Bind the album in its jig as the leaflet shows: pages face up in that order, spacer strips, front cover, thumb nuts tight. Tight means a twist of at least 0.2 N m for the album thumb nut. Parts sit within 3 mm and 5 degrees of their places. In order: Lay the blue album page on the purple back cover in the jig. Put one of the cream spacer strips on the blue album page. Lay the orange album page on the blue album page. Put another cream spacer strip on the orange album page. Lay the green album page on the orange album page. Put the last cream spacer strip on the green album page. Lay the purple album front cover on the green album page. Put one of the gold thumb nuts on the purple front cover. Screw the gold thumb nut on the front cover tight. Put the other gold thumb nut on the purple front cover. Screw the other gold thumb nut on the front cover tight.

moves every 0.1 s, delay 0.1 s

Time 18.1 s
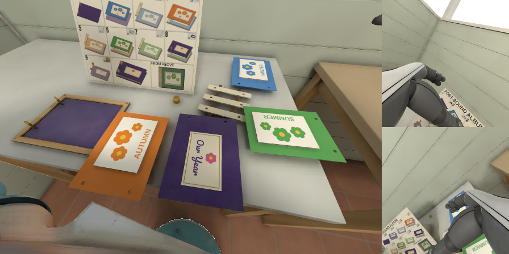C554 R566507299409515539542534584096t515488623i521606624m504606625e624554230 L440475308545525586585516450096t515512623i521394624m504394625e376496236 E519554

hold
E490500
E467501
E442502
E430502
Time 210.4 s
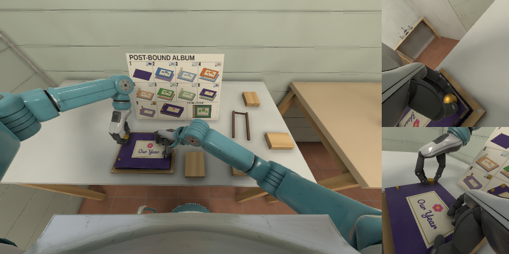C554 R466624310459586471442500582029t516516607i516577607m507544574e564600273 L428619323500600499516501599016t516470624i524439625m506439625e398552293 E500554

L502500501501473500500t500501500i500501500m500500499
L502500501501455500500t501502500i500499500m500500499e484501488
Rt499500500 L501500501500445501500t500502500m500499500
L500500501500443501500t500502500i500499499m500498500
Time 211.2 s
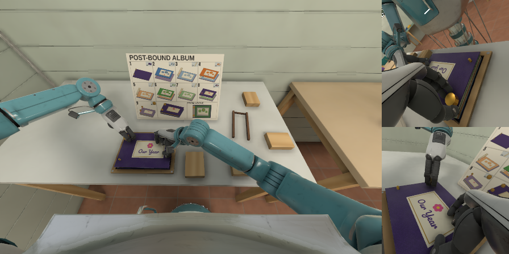C554 R466624310459586471442500582029t516517607i516577607m507544574e564600273 L428620324499600500410499544028t516476624i524432625m506433625e382553278 E500554

L499501499501445500500
L499501499501446500500
L499500499501453500500
L500500500501460499500
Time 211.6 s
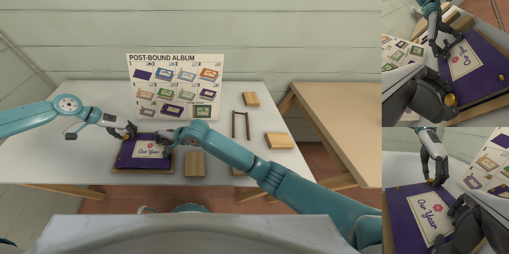C554 R466624310459586471442500582029t516517607i516577607m507544574e564600273 L428620324499600499409499460029t516476624i523431625m506432625e370549260 E500554

L501501499501465499500
L501500499500466500500
L501500499500466500500
L501500500500465500500e499509493
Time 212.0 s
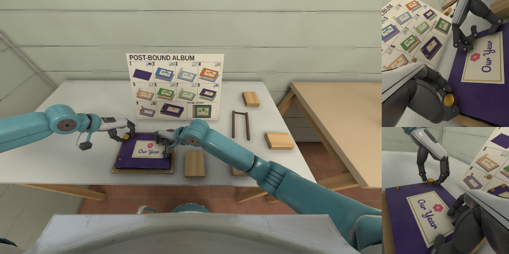C554 R466624310459586471442500582029t516517607i516577607m507544574e564600273 L428620323499600499435499424029t515476624i523431625m506432625e368548255 E500554

L500500500500461500500e502518496
Rt499499500 L500500501501455500500
L500499502501450500500
L500499502501446500500
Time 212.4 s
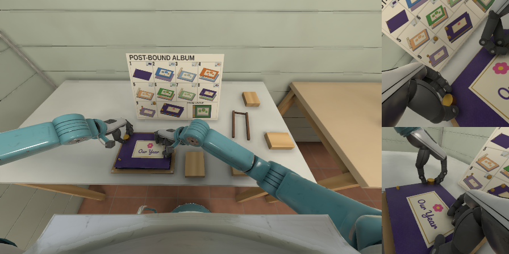C554 R466624310459586471442500582029t516516607i516577607m507544574e564600273 L428620323500600499498499400029t515476624i523431625m506432625e370556256 E500554

L499499501501456501500
L500500500501477501500
hold
hold
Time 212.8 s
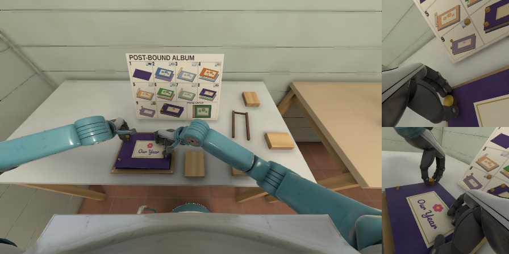C554 R466624310459586471442500582029t516516607i516577607m507544574e564600273 L428619324500600501538500407029t515476624i523431625m506432625e375563262 E500554

hold
hold
L499500499499502500500t500497500i500502500m500502500
L499500498499505500500t500495500i500504500m500504500
L499500498500511500500t500495500i500504500m500504500
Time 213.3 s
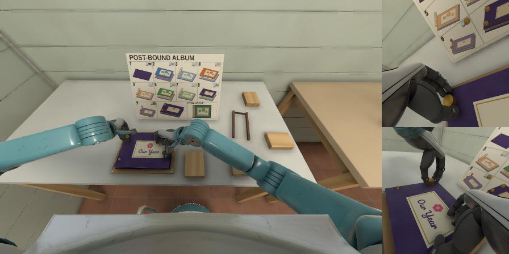C554 R466624310459586471442500582029t516516607i516577607m507544574e564600273 L428619323500600500536500407027t516474624i523432625m506433625e374562261 E500554

L500500499500519500500t500495500i500504500m500504500
L500501500500533500500t499501500i500504500m500505500
L500501500499546500500i500504500m501500500
L500500500499548499500i500505500m500499500
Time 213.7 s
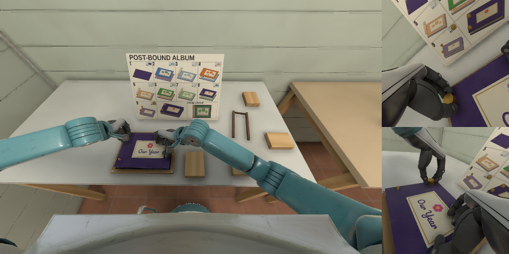C554 R466624310459586471442500582029t516516607i516577607m507544574e564600273 L428620323499600499508499400020t516471625i523436625m506436625e371558257 E500554

L501500499500544499500t500493498i500502499m500503498
L500500499500540499500t501485496i499505498m499508497
L499500500500538499500t502480494i499507497m499510496
L499499501500537499500t501483495
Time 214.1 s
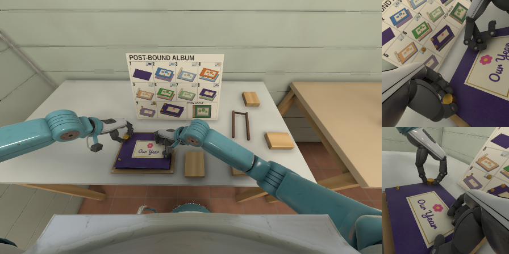C554 R466624310459586471442500582029t516516607i516577607m507544574e564600273 L428620323499600499446499416018t515470624i524438625m506436625e368551252 E500554

L500499501500539500500i499508497
L501499501500540500500
L501499501500544499500e511507525
L501499501500550499500
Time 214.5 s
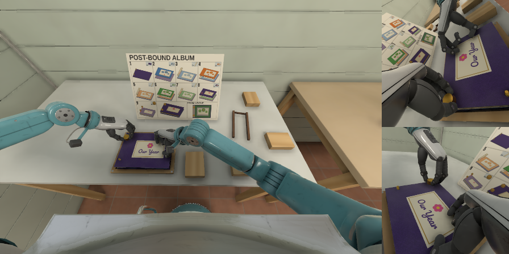C554 R466624310459586471442500582029t516516607i516577607m507544574e564600273 L428620323499600499410499457016t516469624i524439625m505437625e369552257 E500554

L501499500500555500500
L502499500500557500500
L502499500499557500500
L502498500499557500500t498483494e533501541
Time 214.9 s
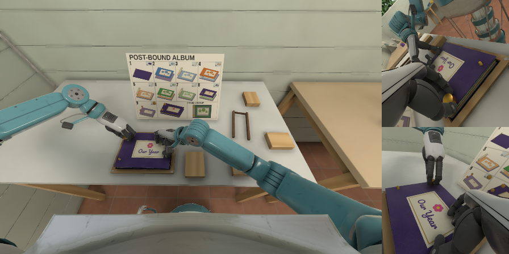C554 R466624310459587471442500582029t516516607i516577607m507544574e564600273 L428620323500600501409500541016t517469624i524439624m505438625e381558275 E500554

L502499499499557501500
L502498499500557501500e531495532
L502498499500557501500
L503498500500557501500e525486524
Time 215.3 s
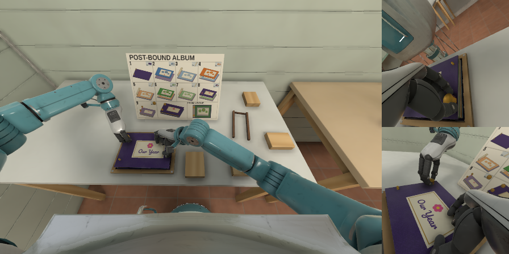C554 R466624310459587471442500582029t516516607i516577607m507544574e564600273 L428620323501600501467500594016t517470624i524439624m505438625e393556288 E500554

L502499499499545501500e518481519
L502498499499523501500
Lt496483494i498506498
hold
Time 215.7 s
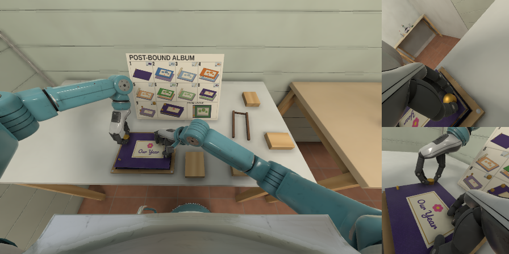C554 R466624310459586471442500582029t516516607i516577607m507544574e564600273 L428620323501600500516500599016t517470624i524439624m505438624e397551293 E500554

L502498499500501501500
L502498499500499501500t498491498i500503499m500503499
L502499501500496501500t501500500i501500500m500501500
L502500501500483500500t500501500i500499500m500499500
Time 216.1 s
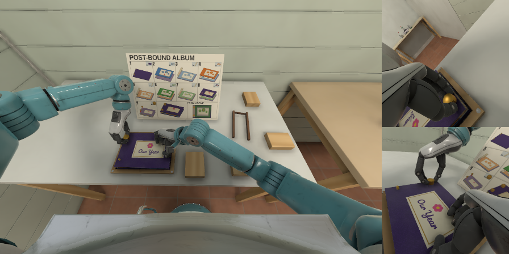C554 R466624310459586471442500582029t516516607i516577607m507544574e564600273 L428620323500600500516500599016t516470624i523438625m505438625e398551293 E500554

Rt499500500 L502499501500464501500t500502500i500499500m500499500
L500499500500449501500t500502500i499499500m500498500e480502485
L500500500500444500500t500503500i500499500m500497500
L500500500500444500500i500499500
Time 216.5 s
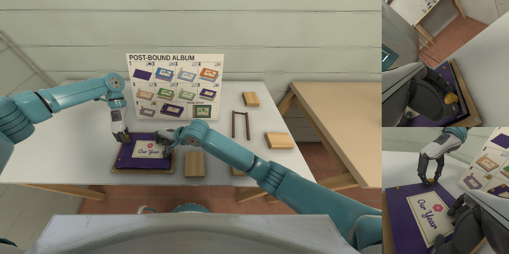C554 R466624310459586471442500582029t516516607i516577607m507544574e564600273 L428619323500600500470500596021t517472624i524435625m505436625e393553290 E500554

L499500500500444500500e468498468
L499500500500444500500i500498500m500498500
L499501499500444500500t499501500
L499501499500444500500i500498500m501498500
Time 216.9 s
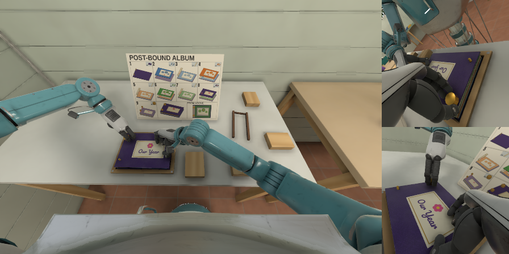C554 R466624310459586471442500582029t516517607i516577607m507544574e564600273 L428620324499600500406499534026t517474624i524433625m505433625e377552272 E500554

L499500500500445500500
L500500500500450500500i500499500e482487469
L500501499501458500500
L500500499501463500500
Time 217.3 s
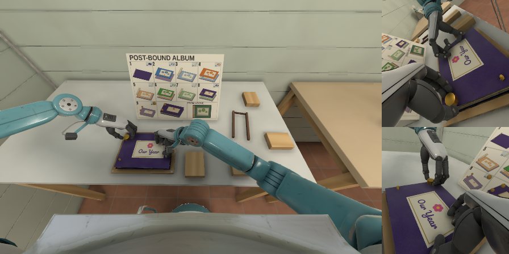C554 R466624310459586471442500582029t516517607i516577607m507544574e564600273 L428620324499600499409499459028t516475624i524432625m506431625e369547259 E500554

L501500499500466500500
L501500499500466499500
L501500499500466499500e498509490
Rt500499500 L500500500500464500500t499500500e500517492
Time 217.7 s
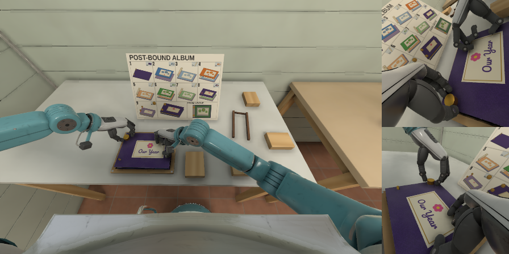C554 R466624310459586471442500582029t516517607i516577607m507544574e564600273 L428620323500600499440499420028t516475624i524432625m506431625e368548254 E500554

L500501501500458501500
L500500502501452501500e508524509
L499499502502448501500
L499499501501449500500
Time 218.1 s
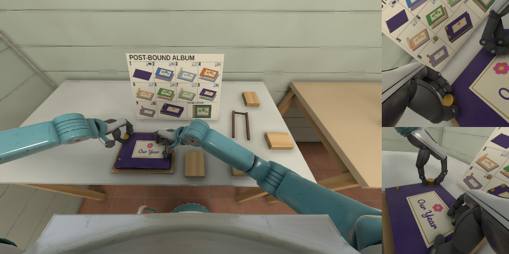C554 R466624310459586471442500582029t516516607i516577607m507544574e564600273 L428620323500600499498499400028t515475624i524432625m506431625e371557257 E500554

L500499500501466500500
hold
hold
Rt499500499 L500501500499500501500
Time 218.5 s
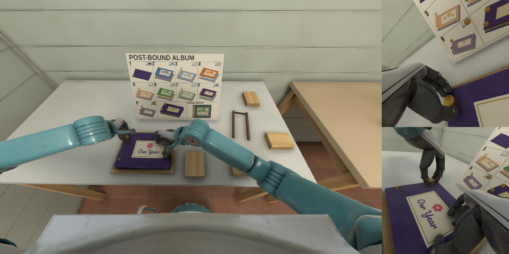C554 R466624310459586471442500582029t517516607i516577607m507544574e564600273 L428619324501600500537500407028t515475624i524432625m506431625e374562261 E500554

hold
hold
L500500499500502500500t500498500i500502500m500502500
Rt499499500i500501500 L499500498500505500500t500496500i500504500m500505500
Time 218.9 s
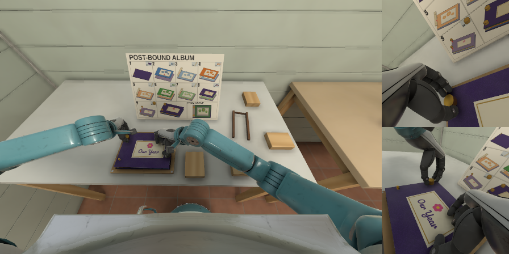C554 R466624310459586471442500582028t516517607i516577607m507544574e564600273 L428619324500600500537500407028t515475624i524432625m506431625e375563262 E500554

Rt498499500 L499500498500511500500t500496500i500504500
L500501499500518500500t500496500i500504500m500505500
L500501500500533499500t500496500i500504500m500505500
L500501500499546499500t500501500i500505500m500499500
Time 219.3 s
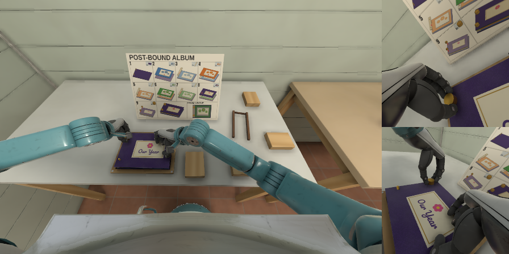C554 R466624310459586471442500582029t516517607i516578607m507544574e564600273 L428619323499600500522500403020t515471624i524436625m506436625e372560259 E500554

Rt499499500 L500500500500548500500t500495498i499502499m500503498e488475484
L501500500500544499500t501488496i498505498m500506497
L500500500500540499500t501482494i498507497m499509496
L500499500500537499500t501484495
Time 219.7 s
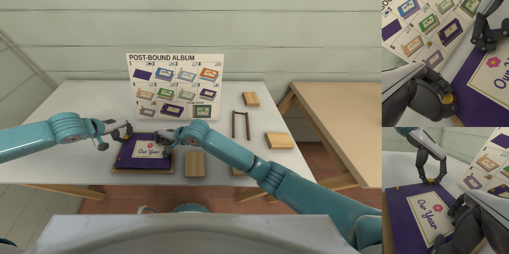C554 R466624310459586471442500582029t516516607i516578607m507544574e564600273 L428620323499600499452499412017t516470624i523437625m506437625e368550252 E500554

L500499500500536500500
L500499501500537500500
L500499501500538499500i499507498
L501498500500542499500
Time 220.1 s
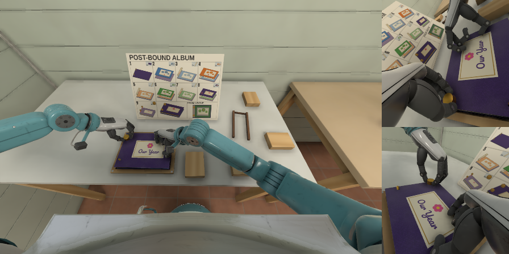C554 R466624310459586471442500582029t516516607i516578607m507544574e564600273 L428620323499600499414499449016t516469623i523438625m505437624e369551257 E500554

L501498500500549500500
L501499500500554500500e521510538
L501499500500556500500
L501498500499557500500
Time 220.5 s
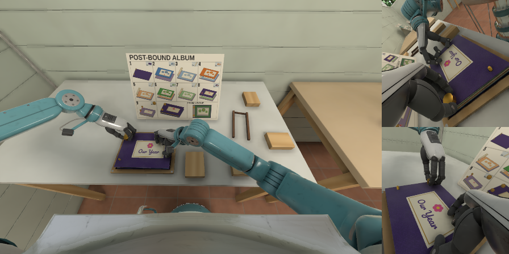C554 R466624310459587471442500582029t516516607i516578607m507544574e564600273 L428620323500600500400500507016t516469624i523438625m505438624e374555266 E500554

L502498500499557500500t499484495m501507498e533504541
L502499499500557501500
L501498499500557501500e531496532
L501498499500557501500
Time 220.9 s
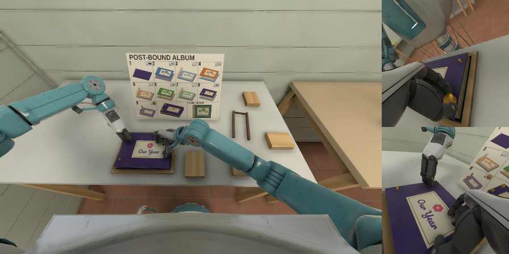C554 R466624310459586471442500582030t516516607i516578607m507544574e564600273 L428620323501600500437500578017t516470624i523438625m506438625e387557282 E500554

L501498499500556501500e525490523
L501499499500548502500
L501498499499528502500e510491509
hold
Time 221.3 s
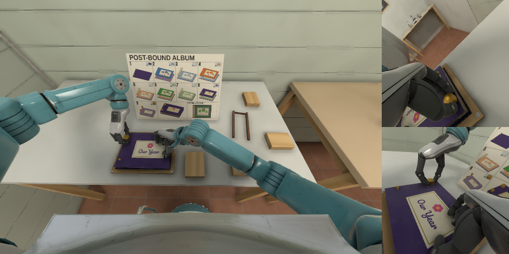C554 R466624310459586471442500582030t516516607i516578607m507544574e564600273 L428620323501600500509500600017t516470624i524438625m507438625e397554292 E500554

Lt497483495
hold
L501499500500499501500t498490497i500504499m500504498
L501499501500497500500t500498500i500501500m500501500
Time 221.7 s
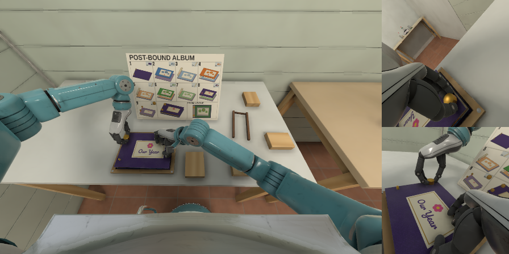C554 R466624310459586471442500582030t516516607i516578607m507544574e564600273 L428620323500600499517501599017t516470624i524438625m507438625e398553293 E500554

L501500501500487500500t501501500i500499500m500499500
Rt500500499 L501499501501467501500t501502500i499499500m500499500
L500499501500451501500t500502499i499498499m500498499
L500500500500445501500t500503500m500498500e475502479
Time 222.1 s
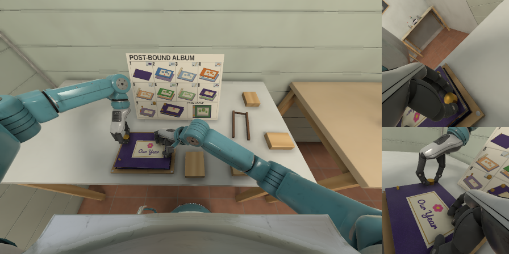C554 R466624310459586471442500582029t516517607i516578607m507544574e564600273 L428620323500600500484500599021t517472624i524435626m507436625e394554290 E500554

Rt499499500 L499501500500444501500t500503500i500498500m500497500
Ri500499500 L500500500500444500500t500502500i500498500m500498500
L499500500500444500500m500497500e467496464
L499500500500444500500t499500500i500499500
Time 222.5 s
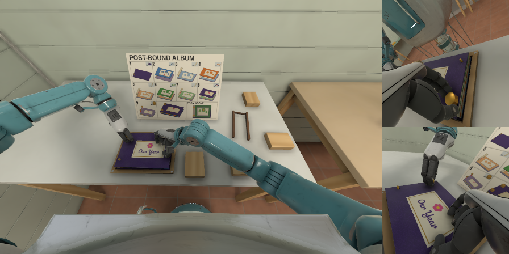C554 R466624310459586471442500582029t516517607i516578607m507544574e564600273 L428620324499600500423500564026t516474624i524433625m507433625e384555281 E500554

L499501499501444500500t499501500
L499501499501445500500i500499501
L500500499501449500500
L500500499500456499500e486487474
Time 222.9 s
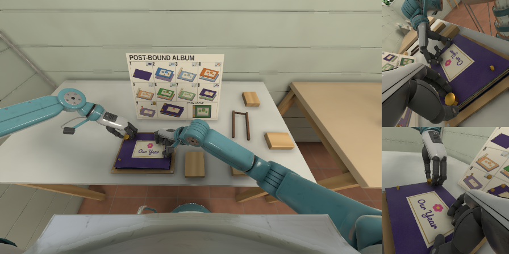C554 R466624310459586471442500582029t516517607i516577607m507544574e564600273 L428620324499600499402498478028t516475624i524432625m507431625e371550261 E500554

L500500499501462499500t500500501
L500500500501465500500
L501500499500466500500
L501500499500466499500e498507490
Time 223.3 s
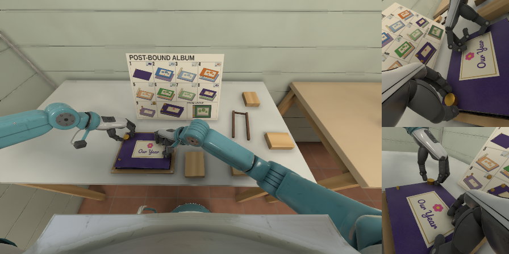C554 R466624310459586471442500582029t516517607i516577607m507544574e564600273 L428620324499600500425499434029t515475624i523431626m507431625e368547256 E500554

L501500500500465500500e500516492
L500501500500459500500e504522498
L500500501501453500500
L499500502501449501500
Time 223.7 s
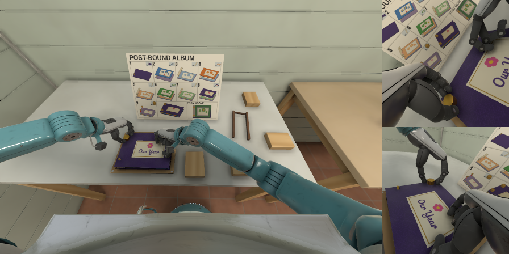C554 R466624310459586471442500582029t516517607i516577607m507544574e564600273 L428620323500600498468499405029t516475625i523432626m507431625e368553253 E500554

L499500502501447501500
Rt499499500 L500500501501462501500
L500500500500483501500
hold
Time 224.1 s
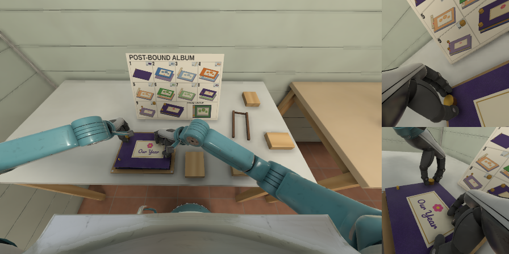C554 R466624310459586471442500582029t516517607i516577607m507544574e564600273 L428619324500600500534500406029t516475625i523432626m507431625e374563260 E500554

L500500500
Lt500497500i500503500m499502500
L500500499500502500500t500494500i500506500m499505500
L500500498500504500500i500506500
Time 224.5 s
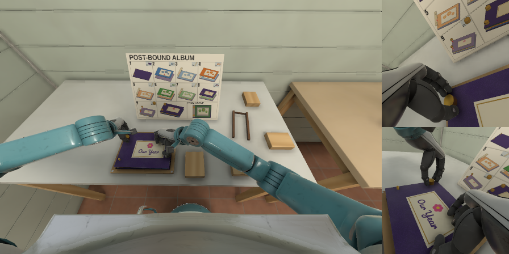C554 R466624310459586471442500582029t516516607i516577607m507544574e564600273 L428619324500600500538500407028t516475625i523432626m507431625e375564261 E500554

L499500498500510500500t499499500i500507500m500505500
L500501499500516500500i500507499m500505500
L500501499499530500500t500495499i500503499m500501500
L501501499499545499500t501484496i499506498m500504498
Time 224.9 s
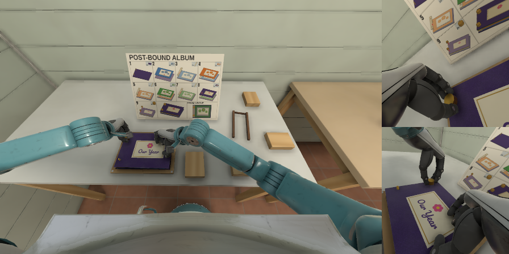C554 R466624310459586471442500582029t516516607i516577607m507544574e564600273 L428619323499600500520500402019t515473625i524438626m506437626e371560257 E500554

L500501499499549499500t502476492i498510496m500507496
L500500499500545499500t502475491i498512495m500510495
L500500500500541499500i498513495m500512495e496485498
L500500500500538499500
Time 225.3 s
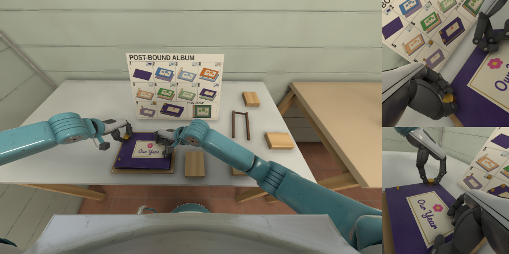C554 R466624310459586471442500582029t516516607i516577607m507544574e564600273 L428620323499600499461499408016t516469624i524439625m506436625e368553252 E500554

L499500501500536500500
L500500501500537500500
L500499501500539500500
L500499501500543499500
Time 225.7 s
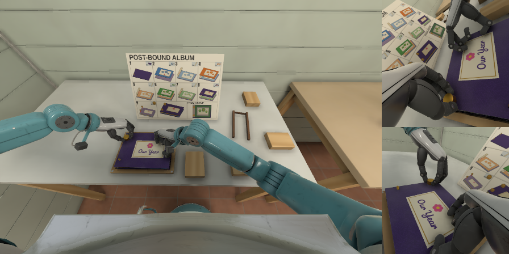C554 R466624310459586471442500582029t516516607i516577607m507544574e564600273 L428620323499600499419499441015t517469624i525439625m507437625e368551255 E500554

L501499500500549499500
L501499500500554500500
L501499500500556500500
L502499500499556500500e530506542
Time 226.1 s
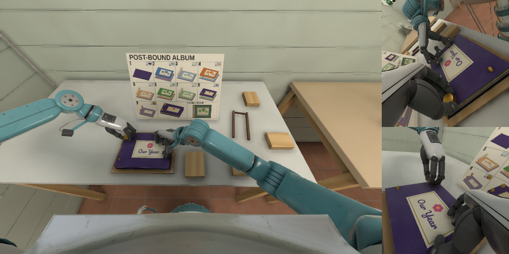C554 R466624310459587471442500582029t516516607i516577607m507544574e564600273 L428620323500600500400500506015t517469624i525440625m507437625e374556266 E500554

L502499500499556500500
L502499500500557501500e533498539
L502499499500557501500
L501499499500557501500
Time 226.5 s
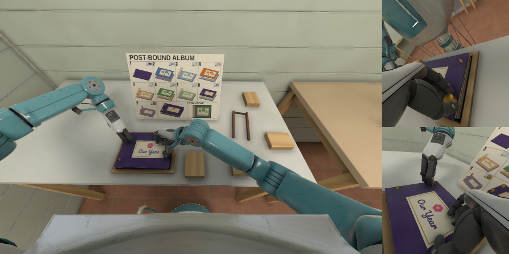C554 R466624310459587471442500582029t516516607i516577607m507544574e564600273 L428620323501600501444500583015t518469625i525440625m507438625e390557285 E500554

L501499500499557501500e525488524
L501499500499550501500e520480521
L501499499500529501500
L501499499500511501500
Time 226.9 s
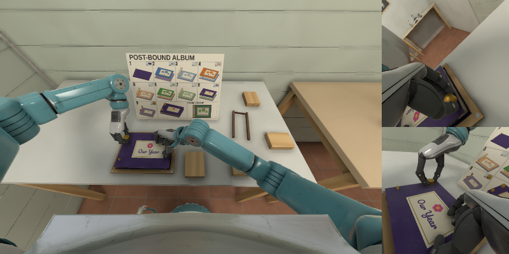C554 R466624310459586471442500582029t516516607i516577607m507544574e564600273 L428620323501600500508500600015t519469624i525439625m507438625e397553292 E500554

Lt497476491i497512496m499509496
hold
L501499499500499501500t498484495i498508498m500506498
L502499500500497501500t500496499i500502499m501502499
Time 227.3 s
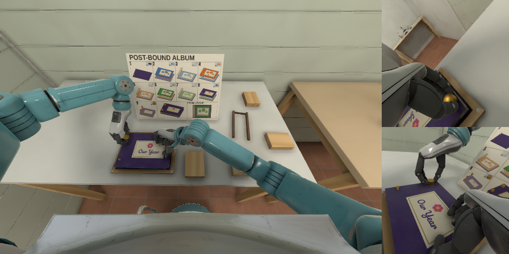C554 R466624310459586471442500582029t516516607i516577607m507544574e564600273 L428620323500600500517500598015t518469624i524439625m506438625e398552293 E500554

Rt499500500 L502499501500489501500t501501500i501500500m501500500
L502500501500473500500t500501500i500499500m500499500
L501500501500459500500t500502500i499499500m500499500e486501489
L500500500500453501500t500502499i499499499m500498499
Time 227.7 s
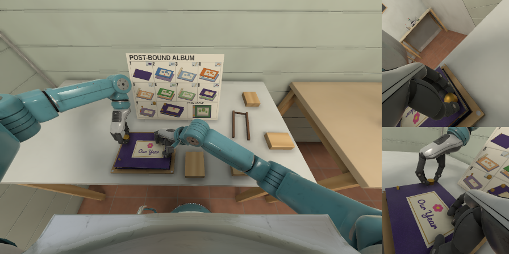C554 R466624310459586471442500582029t516517607i516577607m507544574e564600273 L428620323501600500490500600020t519471625i525436626m507436625e395553291 E500554

L499500500500452501500t499505500i499495499m500495500
L499500500500452500500t498504500i499495499
Rt498500500 L499500500500452500500t497502500e471498472
L500500500500452500500i500499500
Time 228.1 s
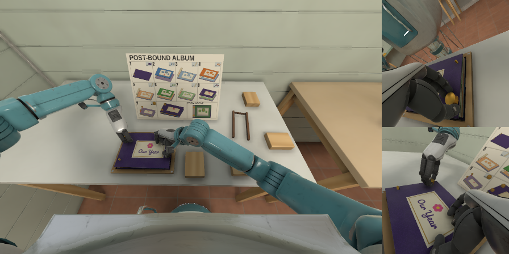C554 R466624310459586471442500582029t516517607i516577607m507544574e564600273 L428620324500600500435500576028t518475625i524432625m507432625e387554284 E500554

L500500500500452500500
L499500499500452500500t499500500
L499500499501458499500e479491469
Rt499499500 L500500500501476499500
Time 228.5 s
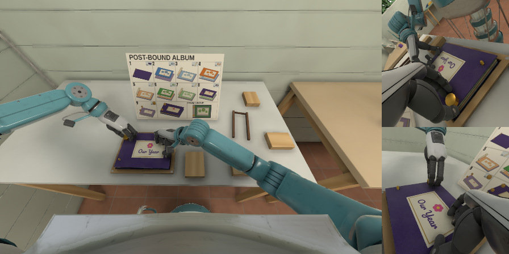C554 R466624310459586471442500582029t516517607i516577607m507544574e564600273 L428619324499600499401499515029t516475624i524431625m507432625e376552270 E500554

hold
L500501500500499500500
hold
hold
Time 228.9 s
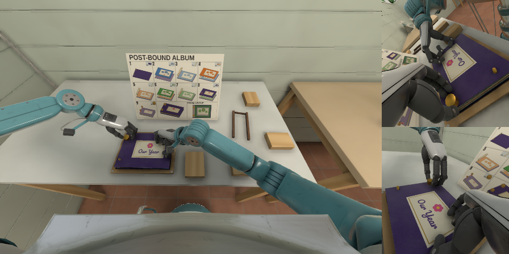C554 R466624310459586471442500582029t516517607i516577607m507544574e564600273 L428619324500600500400500493029t516476624i524431625m507432625e373550266 E500554

L499501499500501500500t500496500i500503500m500504500
L498501499t500495500i500504500m500505500
L498500499500502500500t500495500i500504500m500505500
L499500500500503500500t500495500i500504500m500505500
